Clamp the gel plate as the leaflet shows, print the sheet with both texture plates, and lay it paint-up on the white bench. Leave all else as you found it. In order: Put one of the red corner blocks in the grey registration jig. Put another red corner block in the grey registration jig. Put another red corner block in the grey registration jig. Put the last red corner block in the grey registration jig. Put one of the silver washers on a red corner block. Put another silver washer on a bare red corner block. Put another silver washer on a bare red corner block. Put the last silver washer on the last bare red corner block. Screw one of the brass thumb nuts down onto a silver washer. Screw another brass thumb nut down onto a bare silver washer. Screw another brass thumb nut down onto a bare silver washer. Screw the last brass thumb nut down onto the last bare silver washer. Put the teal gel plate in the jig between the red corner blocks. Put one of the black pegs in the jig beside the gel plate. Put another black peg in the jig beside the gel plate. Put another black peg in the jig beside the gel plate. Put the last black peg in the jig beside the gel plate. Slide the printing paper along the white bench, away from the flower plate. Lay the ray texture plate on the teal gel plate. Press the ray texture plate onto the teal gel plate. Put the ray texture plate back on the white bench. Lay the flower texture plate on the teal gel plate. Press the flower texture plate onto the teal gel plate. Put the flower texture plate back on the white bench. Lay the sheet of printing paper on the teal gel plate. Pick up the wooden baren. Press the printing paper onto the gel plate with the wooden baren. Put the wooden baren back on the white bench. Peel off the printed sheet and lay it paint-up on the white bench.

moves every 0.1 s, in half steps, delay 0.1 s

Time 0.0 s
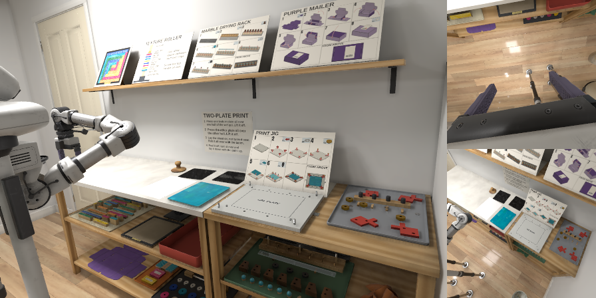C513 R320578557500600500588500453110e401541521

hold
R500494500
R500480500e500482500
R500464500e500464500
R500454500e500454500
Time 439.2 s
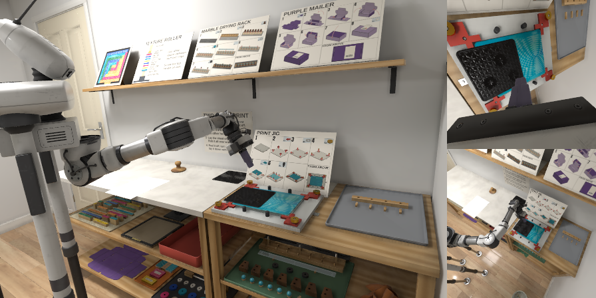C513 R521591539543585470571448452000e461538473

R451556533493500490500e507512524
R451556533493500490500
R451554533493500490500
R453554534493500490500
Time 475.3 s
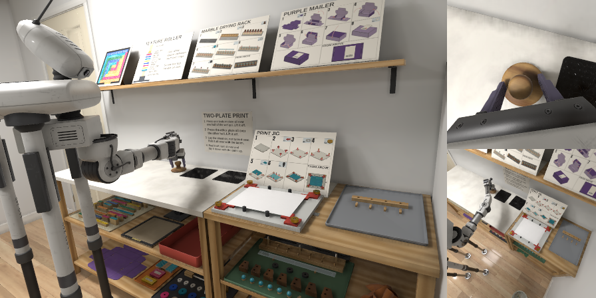C513 R419625682502590543600500494066e426568566

R500504500499500499500
R500504500499500499460
R500504500500500500460
R500504500500500500460
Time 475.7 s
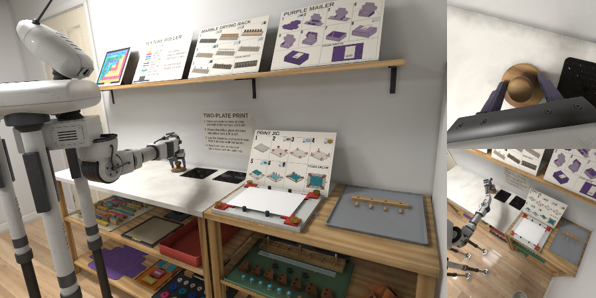C513 R419625682503590543600500494066e426568567

hold
hold
R501506499500500500460
R501508499499500501460
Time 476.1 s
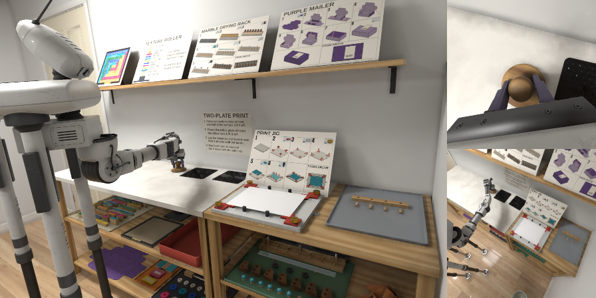C513 R419624682503590543600500494041e426568566

R501508499497500500490
R500508500499500499490
R500508500500500500490
hold
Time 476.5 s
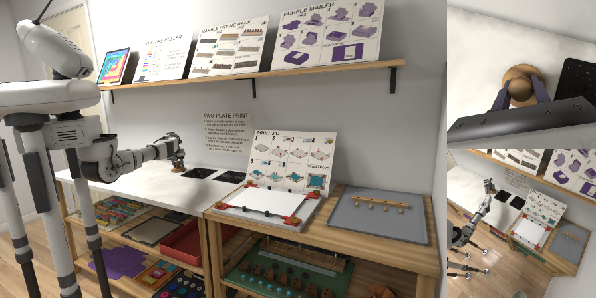C513 R419624682503590543600500494040e426568567

hold
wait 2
R500484500
R501456499e506472500
R506422494e514456497
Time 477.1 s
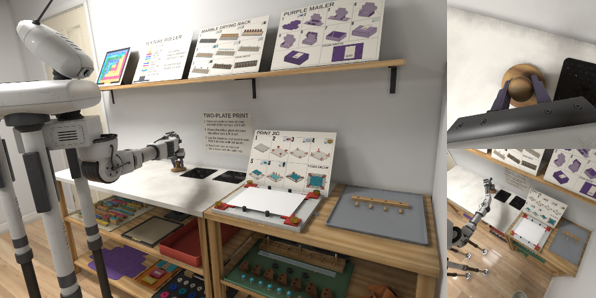C513 R419620682503590543600500494040e427566566

R515406483500502500500e527448488
R535430458500510500500
R555468431499516501500
R568492415499518501500
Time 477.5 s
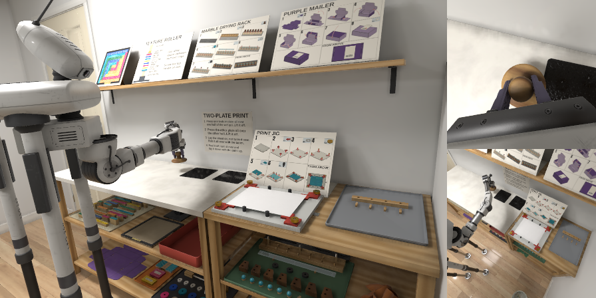C513 R426607673506590543599500487040e439558559

R571498412499520501500e592488426
R568500412500520500500e582488424
R568500412500518500500e574486421
R570502411499518501500e565490421
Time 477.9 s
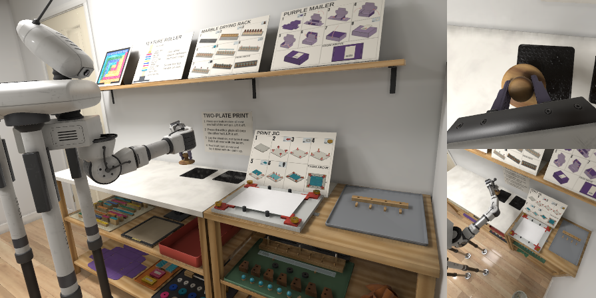C513 R441606655512590542596499474040e458555543

R571502412499520501500e558494419
R570502414500520500500e551492421
R570500414500520500500e546488418
R568500412499518501500e542492413
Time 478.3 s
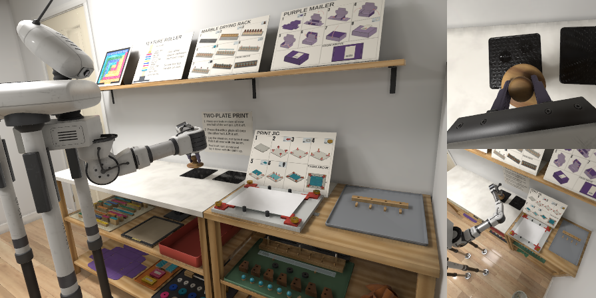C513 R458607634518590539591500458040e469553525

R568500412499518501500e536496416
R568500412500520500500e530496419
R570500414500520500500e526494414
R570502414500518500500e520492417
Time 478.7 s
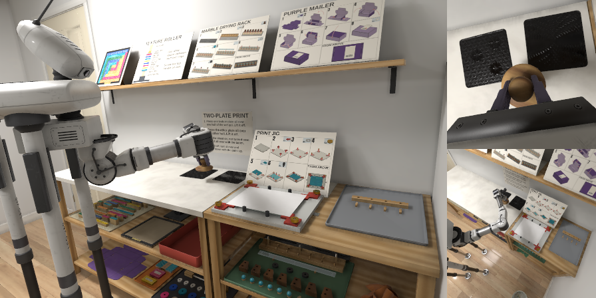C513 R473607615523590536584500446040e476552507

R568502412499518501500e516496415
R568500412499520501500e512498417
R568500412500520500500e508498418
R570500414500518500500e503496419
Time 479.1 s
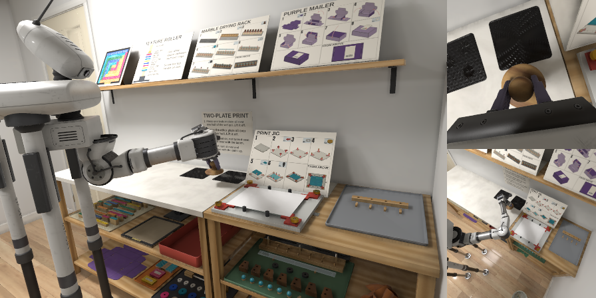C513 R487608596528590533576500435040e479551489

R570502414500518500500e499496421
R568502412500518500500
R568500412499520499500
R568500412499520499500e490500429
